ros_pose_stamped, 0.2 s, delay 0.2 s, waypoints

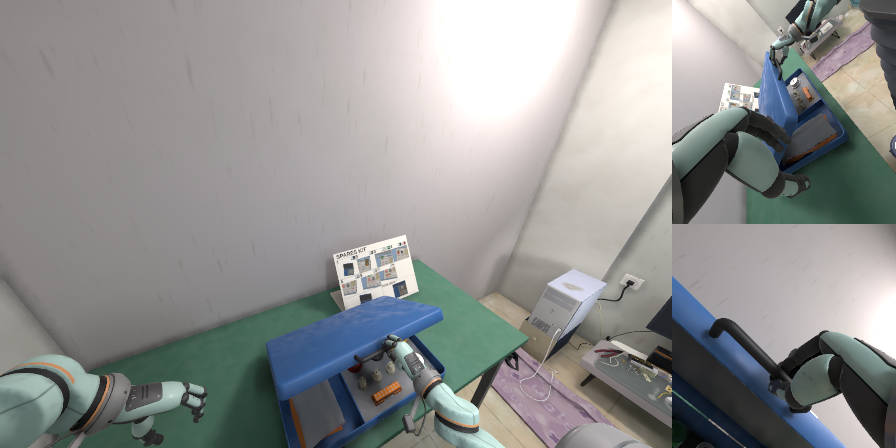R 360 -357 1046, 78 -4 -62, 62 -3 78, 0, tips 13 35 103, 17 43 104, 4 42 104. L 365 93 1148, 0 0 -100, -17 99 0, 40, tips 12 -13 104, 18 -66 105, 3 -66 105. Base. Head -29 26. Camera 75 -46 1611, 79 -43 -44, -48 -88 0
right_pose: {position: {x: 0.3597, y: -0.3572, z: 1.0457}, orientation: {x: 0.653, y: 0.620, z: 0.298, w: 0.316}}
right_gripper: {position: 0.0000}
right_thumb: {thumb_x: 0.0133, thumb_y: 0.0345, thumb_z: 0.1026}
right_index: {index_x: 0.0174, index_y: 0.0435, index_z: 0.1042}
right_middle: {middle_x: 0.0040, middle_y: 0.0418, middle_z: 0.1042}
left_pose: {position: {x: 0.3648, y: 0.0934, z: 1.1482}, orientation: {x: 0.085, y: -0.996, z: 0.000, w: 0.000}}
left_gripper: {position: 0.0402}
left_thumb: {thumb_x: 0.0122, thumb_y: -0.0129, thumb_z: 0.1043}
left_index: {index_x: 0.0183, index_y: -0.0658, index_z: 0.1050}
left_middle: {middle_x: 0.0032, middle_y: -0.0656, middle_z: 0.1052}
base: {forward: 0.0000, left: 0.0000, turn_left: 0.000}
head: {pan: -0.501, tilt: 0.451}

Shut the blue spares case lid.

right_pose: {position: {x: 0.3318, y: -0.3537, z: 1.0053}, orientation: {x: 0.647, y: 0.614, z: 0.309, w: 0.329}}
right_gripper: {position: 0.0009}
right_thumb: {thumb_x: 0.0166, thumb_y: 0.0497, thumb_z: 0.0961}
right_index: {index_x: 0.0164, index_y: 0.0325, index_z: 0.1002}
right_middle: {middle_x: 0.0041, middle_y: 0.0393, middle_z: 0.1024}
left_pose: {position: {x: 0.3643, y: 0.0946, z: 1.1484}, orientation: {x: 0.078, y: -0.997, z: 0.002, w: 0.001}}
left_gripper: {position: 0.0404}
left_thumb: {thumb_x: 0.0124, thumb_y: -0.0128, thumb_z: 0.1043}
left_index: {index_x: 0.0182, index_y: -0.0659, index_z: 0.1050}
left_middle: {middle_x: 0.0032, middle_y: -0.0659, middle_z: 0.1057}
base: {forward: -0.0001, left: 0.0002, turn_left: 0.000}
